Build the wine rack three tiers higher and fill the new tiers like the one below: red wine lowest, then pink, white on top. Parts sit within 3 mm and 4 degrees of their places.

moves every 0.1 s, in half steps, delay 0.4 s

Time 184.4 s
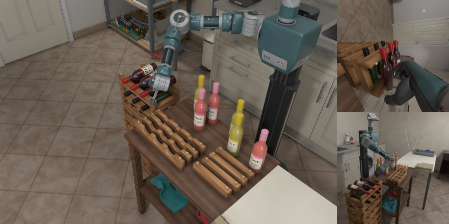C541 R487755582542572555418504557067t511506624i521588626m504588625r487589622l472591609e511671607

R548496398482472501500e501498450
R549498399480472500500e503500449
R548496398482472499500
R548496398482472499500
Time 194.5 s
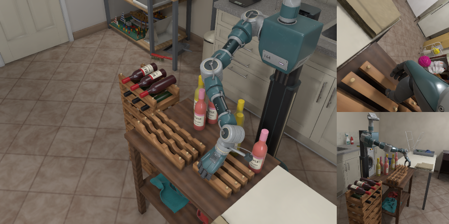C541 R542765451504595530427524436037t515521624i521572625m504573625r487573622l472575609e544694534

R521492479484506487500
R525502474482506484500
R520512480484504487500
R511516489490504493500
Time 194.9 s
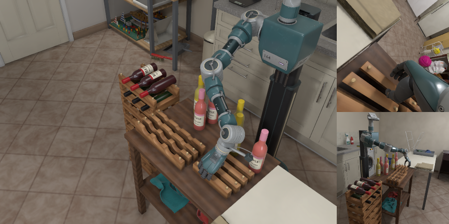C541 R543765451506596529427524436037t515521624i521572625m504573625r487573622l472575609e544694534

R507512496
hold
hold
hold
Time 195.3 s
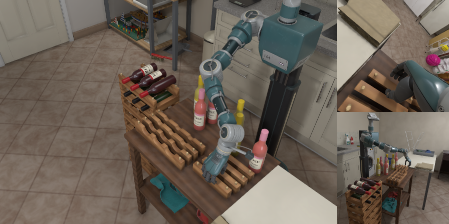C541 R547765445517597518427524436037t515521624i521572625m504573625r487573622l472575609e544696535

hold
R494488508504498504500
R490480516511496508500
R483482523516494513500
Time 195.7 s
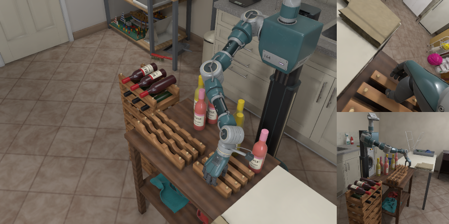C541 R548767444518597516427524436037t515521624i521572625m504573625r487573622l472575609e544697535

R480492528518494516500
R483504523514496514500
R492512514509496508500
R497510508504498504500
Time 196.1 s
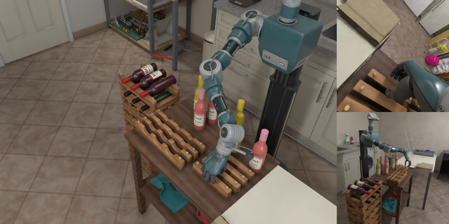C541 R546764447514597521427524436037t515521624i521572625m504573625r487573622l472575609e544696535

hold
hold
hold
hold
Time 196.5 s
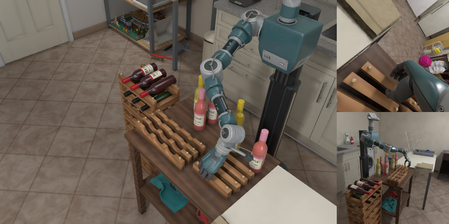C541 R542765451505595530427524436037t515521624i521572625m504573625r487573622l472575609e544695534

R507492493496502496500
R514484486490504490500
R521490479483504486500
R524502476482506484500e499508504
R520514480484506487500e503510500
R513516487490502493500
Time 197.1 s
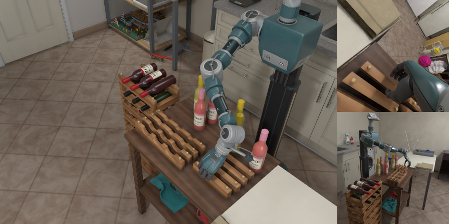C541 R543765451506595529427524436037t515521624i521572625m504573625r487573622l472575609e544695534

R507512496
hold
hold
hold
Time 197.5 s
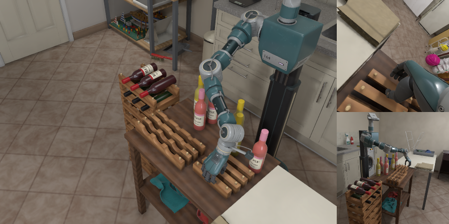C541 R547765445517597517427524436037t515521624i521572625m504573625r487573622l472575609e543696535

hold
R496488507504498504500
R490480516511496508500
R482482524517496514500
R480492528518494516500
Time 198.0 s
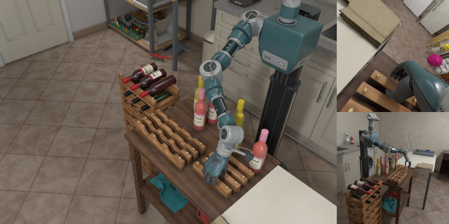C541 R548767445518597515427524435037t515521624i521572625m504573625r487573622l472575609e544697535

R484504521514496514500
R492512514509498508500
R499510507
hold
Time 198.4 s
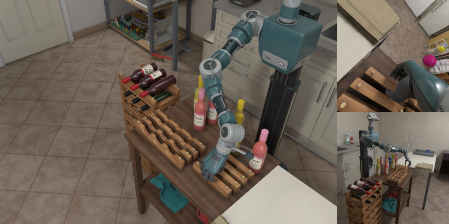C541 R544764449510596525427524436037t515521624i521572625m504573625r487573622l472575609e543695534

hold
hold
R501498501
hold
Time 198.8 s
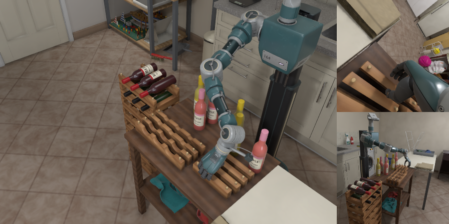C541 R542766451505595530427524436037t515521624i521572625m504573625r487573622l472575609e544694534

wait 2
R507492493496502496500
R514484486490504490500
R521490479484504487500
R524502476482506484500
R520514480484504487500
R513516487490502493500
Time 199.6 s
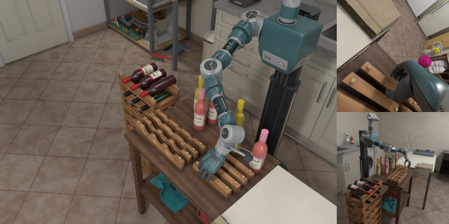C541 R543765451506596529427524436037t515521624i521572625m504573625r487573622l472575609e544694534

R507512496
hold
hold
hold
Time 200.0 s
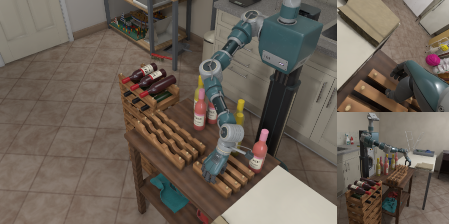C541 R547765445517597517427524436037t515521624i521572625m504573625r487573622l472575609e544696535

hold
R496488507504498504500
R490480516510498510500
R482482524517496514500
R480492528518494516500e501480490
R484504521514494511500
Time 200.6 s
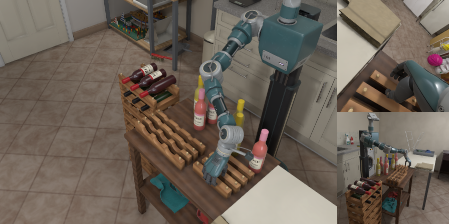C541 R548767445518597516427524435037t515521624i521572625m504573625r487573622l472575609e544698535

R492512514509498508500
R497510508504500504500
hold
hold
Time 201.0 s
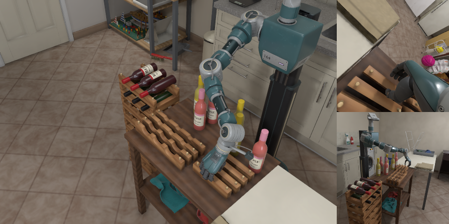C541 R544764449508596526427524436037t515521624i521572625m504573625r487573622l472575609e543694534

hold
hold
R508492494496502496500
R514486486490502490500
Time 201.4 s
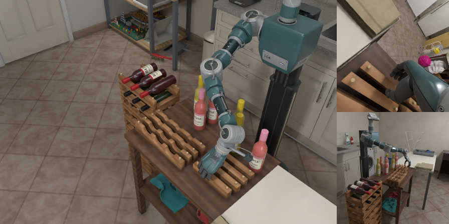C541 R542765451505595530427524436037t515521624i521572625m504573625r487573622l472575609e544694534

R521490479483504486500
R525502474482506484500
R521512479486504489500
R513516487491502492500
R507512496496502496500
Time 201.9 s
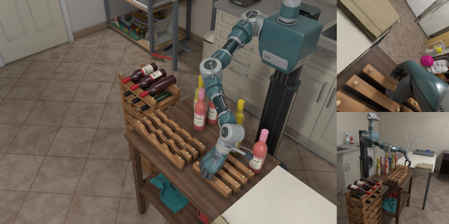C541 R544764449510596525427524436037t515521624i521572625m504573625r487573622l472575609e543694534

hold
hold
hold
hold
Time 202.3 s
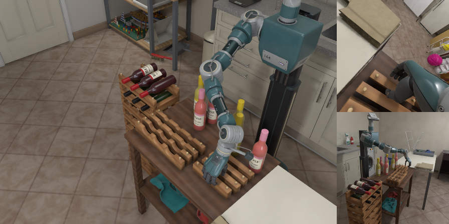C541 R548766445518597516427524436037t515521624i521572625m504573625r487573622l472575609e544697535

R494488508504498504500
R489480517510496510500
R482482524517496514500
R480494528518494516500
R484504521516494513500
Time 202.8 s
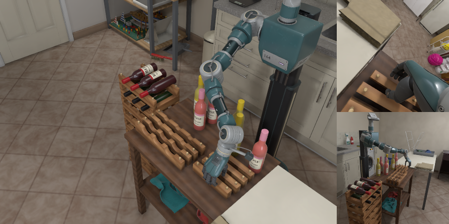C541 R548766445518597516427524436037t515521624i521572625m504573625r487573622l472575609e544697535

R492512514509496508500
R499508507504500504500
hold
hold
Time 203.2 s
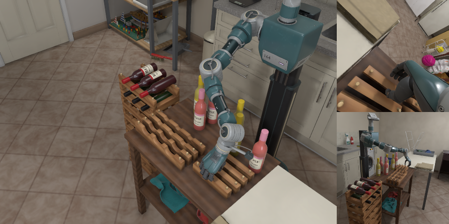C541 R544764449509596526427524436037t515521624i521572625m504573625r487573622l472575609e543694534

hold
hold
R500504500
R500510500
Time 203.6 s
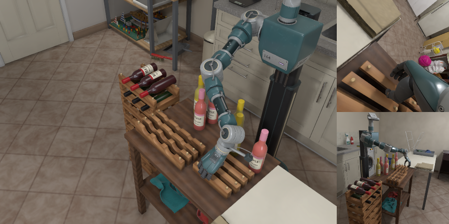C541 R542765452505595531427524436037t515521624i521572625m504573625r487573622l472575609e544695534

R501516501
R501518501
R501526501
R503534500
R503530500
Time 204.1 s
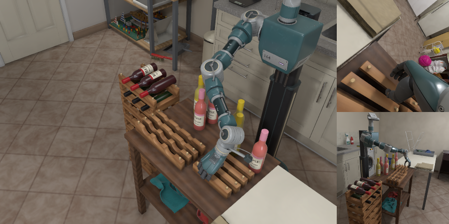C541 R542767451505595531427524436037t515521624i521572625m504573625r487573622l472575609e545695534

R503520500
R501512501
R501508501
Re506512503
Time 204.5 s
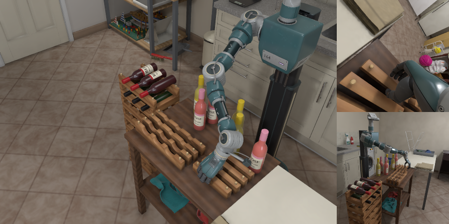C541 R542773451505595531427525436037t515521624i521572625m504573625r487573622l472575609e547698533

hold
R503500503
hold
hold
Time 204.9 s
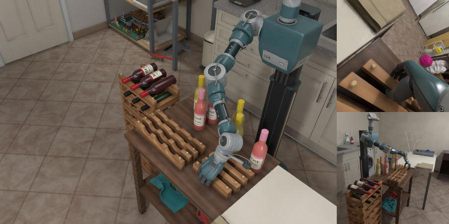C541 R542776451505595531427524436037t515521624i521572625m504573625r487573622l472575609e549700533

hold
Rt501507501i500495501m500493500
Rt501511501i501494500
Rt502518497i501490498m500490497
Rt502522494i500490497m500490496
Rt501522494i500490497
R501498501t500522493
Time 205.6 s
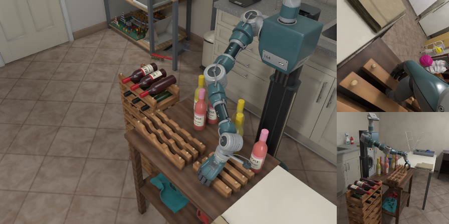C541 R542776451505595530427524436034t515522624i521571625m504571626r487573622l472575609e549701533

Rt500522493i500490497
Rm501490496
hold
hold
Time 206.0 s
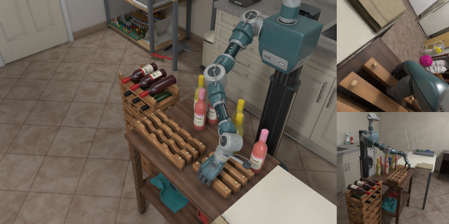C541 R542776451505595530427524436024t516528625i522568625m503566625r487573622l472575609e549701533

R501476501
R500450503
R497426508500496500500
R490416518500492500500
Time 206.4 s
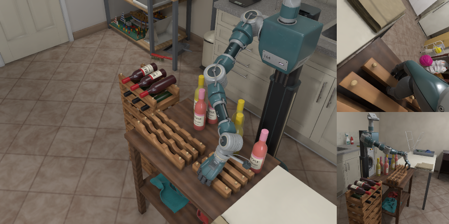C541 R542776451505595530427524436023t516529625i523568625m504567625r487573622l472575609e549701533

R472422540500486500500e435460543
R455434560500478500500
R444450574500474500500
R438464579500470500500
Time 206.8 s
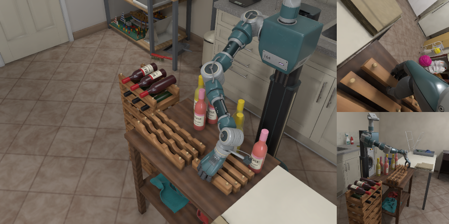C541 R542767452505595531428524435023t515529625i523567625m504567625r487573622l472575609e544698535

R435478582501468501500
R435484582501468501500e448482595
R437490581501468501500e456482598
R437494584500468500500e465488598
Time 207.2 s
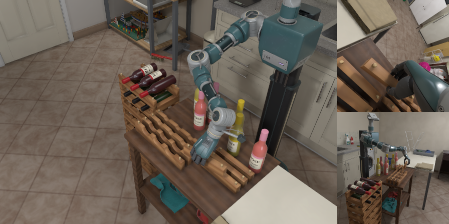C541 R533753463499595530438523425023t515529625i523567625m504567625r487573622l472575609e529691549

R439498586500468500500e472488602
R442496589500468500500
R448494592499468501500
R454496595499468501500
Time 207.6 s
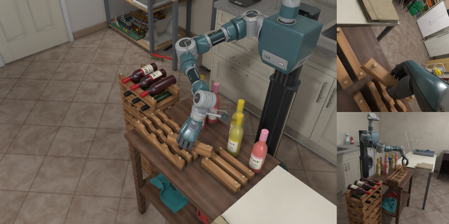C541 R518749481491595529457523413023t515529625i523567625m504567625r487573622l472575609e517687570

R459496598501468501500
R463496599501468501500
R469494602500468500500e513476598
R475494605500468500500
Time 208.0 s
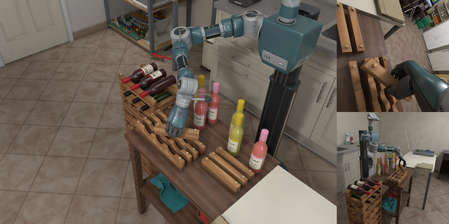C541 R504748500484595525479522405023t515529625i523567625m504567625r487573622l472575609e512685593

R479494606500470500500
R485496606501470499500
R490496606501470499500
R493496606500470500500
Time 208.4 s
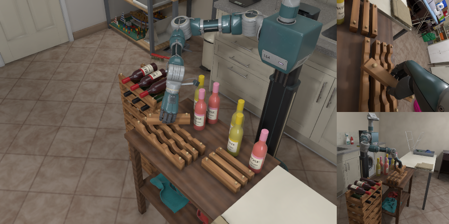C541 R496748522477595520503521402023t515529625i523567625m504567625r487573622l472575609e514681616

R497496607500470500500
R499496609501470499500
R502500609501470499500
R500504607501472499500
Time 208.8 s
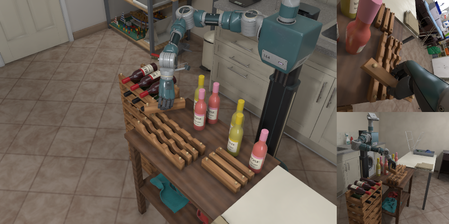C541 R491747545474595514524521405023t515529625i523567625m504567625r487573622l472575609e521677635

R500508607501472499500
R500512605501472499500
R502522592500474500500
R503532574500480500500
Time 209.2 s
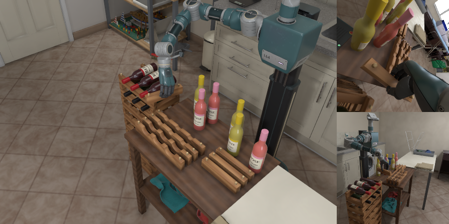C541 R491747568471596508545521413023t515529625i523567625m504567625r487573622l472575609e531673651

R504538544501488499500
R504536518
R503522503
hold
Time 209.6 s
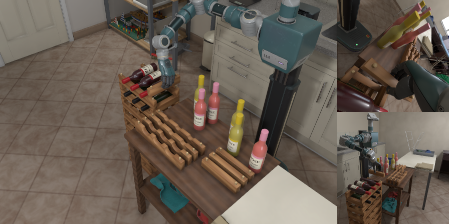C541 R490750590471596502561520423023t515529625i523567625m504567625r487573622l472575609e539669660

hold
hold
hold
hold
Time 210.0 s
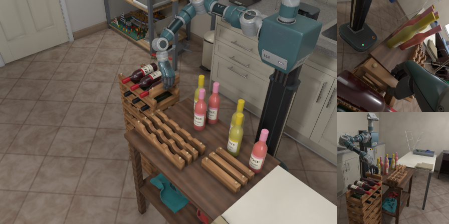C541 R490757596472596501565520427023t515529625i523567625m504567625r487573622l472575609e540669660

hold
hold
R503498497
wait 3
R503500500499500501500
R504504499499502501500
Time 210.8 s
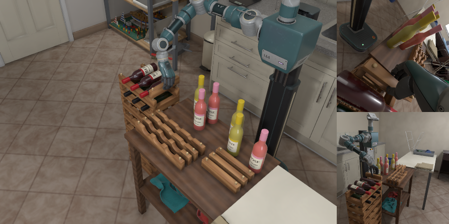C541 R490758596472596501565520427023t515529625i523567625m504567625r487573622l472575609e539669660

R504508499499506501500
R501508499497506503500
R501508499
R503510500
R504510499
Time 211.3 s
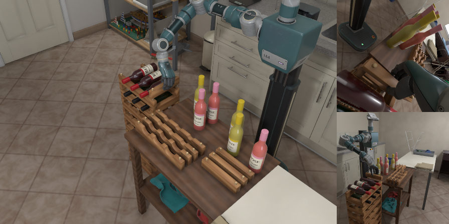C541 R490758596471596501565520426023t515529625i523567625m504567625r487573622l472575609e539669660

R506510500
R503510500
R501510499
R503508500
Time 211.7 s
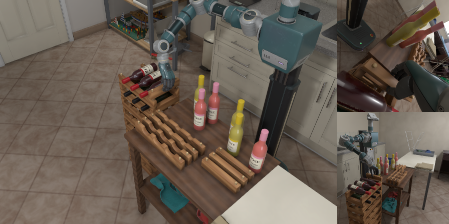C541 R490761596470595500562520424023t515529625i523567625m504567625r487573622l472575609e539669659

R503504500
R503502500
hold
hold
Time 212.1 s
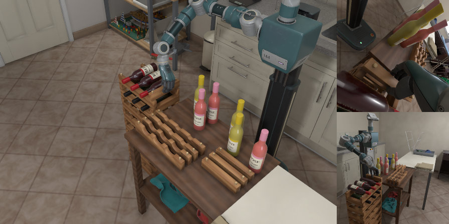C541 R490763596470595500562520424023t515529625i523567625m504567625r487573622l472575609e539670659

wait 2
Rt500512497i499495499m500494498
Rt500501500i500499500m500499500
Rt500499500i500501500m500501500r500501500l500501500
Rt500499500i500502500m500502500r500502500l500502500
Rt500499500i500502500m500502500r500503500l500503500
Rt500498500i500503500m500503500r500504500l500504500
Rt500492499i500506500m500506500r500506500l500506500
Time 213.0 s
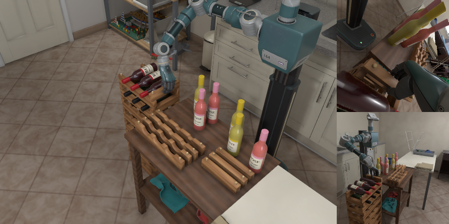C541 R490764596470595500562520424026t515527625i523568625m504568625r487573622l472575609e538670658

Rt500493499i499505500m500504500r500503500l500503500
Ri498502500r500499500l501500500
Rt500499500i498499500r500497500l500497500
Rr500496500l500496500
Rr500497500l500496500
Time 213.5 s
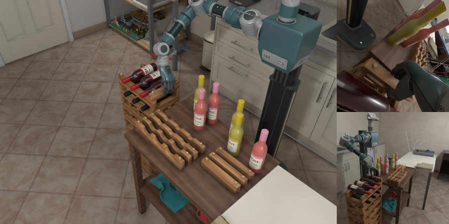C541 R490764596470595500562520424036t515522625i523574625m504573625r487579622l472581609e538670658

hold
Rl500499500
hold
R503488500t500502500r500498500l500499500
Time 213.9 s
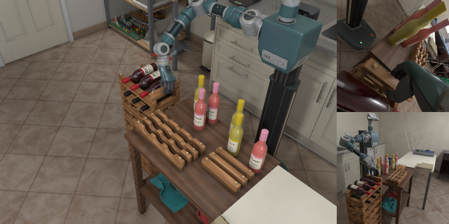C541 R490764596470595500562520424040t515519624i521574625m504574625r487576622l472578609e538670658

R503468500t500507499i500497500m500498500
R503448497t500502500i500499500m500499500l500499500
R503434494500502500500t500499500m500499500
R506422486500506500500
R508408475500510500500
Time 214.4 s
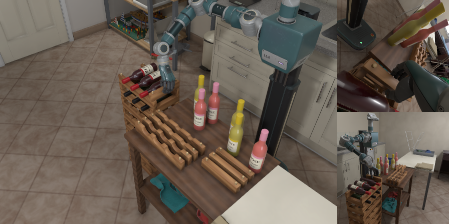C541 R490763596470595500562520424038t515520625i521574625m504574625r487574622l472576609e539670659

R514406458500514500500
R522412441499520499500
R530424428499524499500
R535438416499524499500
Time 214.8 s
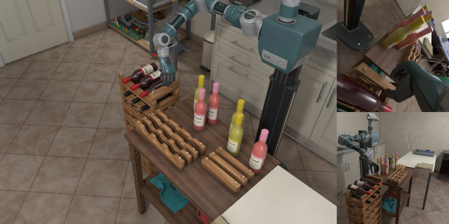C541 R491747594470595501560520423036t515521624i521573625m504573625r487573622l472575609e542667662

R538452408499526499500
R539462404499528499500
R542470401499530499500
R545478401499530499500
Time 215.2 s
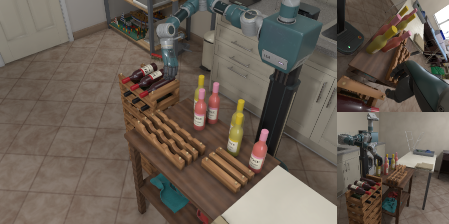C541 R496730581471596505548519414037t515521624i521573625m504573625r487573622l472575609e543666662

R546482399499530499500
R548484401499530499500e446506429
R548484401499530499500e446496418
R548482401497532500500e449504407
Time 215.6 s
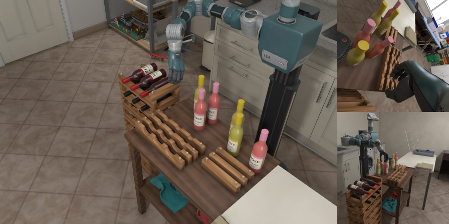C541 R504722560474596510530518406037t515521624i521573625m504573625r487573622l472575609e535669655

R551484401499532499500e452508398
R551482401499532499500e457506390
R549480402500532500500
R551482404500534500500
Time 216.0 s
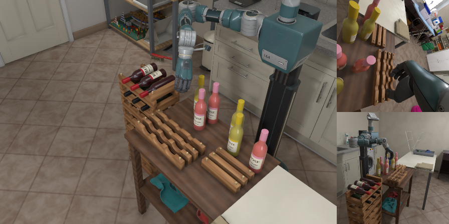C541 R513719539478596515509517402037t515521624i521573625m504573625r487573622l472575609e522672639

R551480404501534499500
R554480404501534499500
R554482404503534500500
R555482405503534500500e519484370
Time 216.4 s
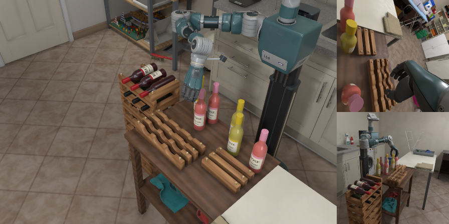C541 R524715518483596520485517403037t515521624i521573625m504573625r487573622l472575609e513673614

R554490407501534499500e529482377
R552504405501536499500
R548524409503534497500
R544542416501528499500
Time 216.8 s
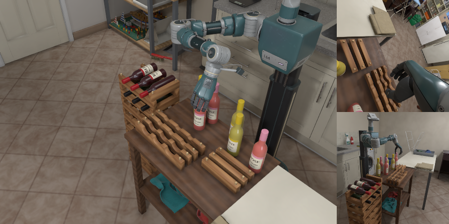C541 R535711497489596526461520410037t515521624i521573625m504573625r487573622l472575609e512672584

R537564426501524499500
R531582438500520500500
R524592450500516500500e541544453
R517598460500512500500e537546466
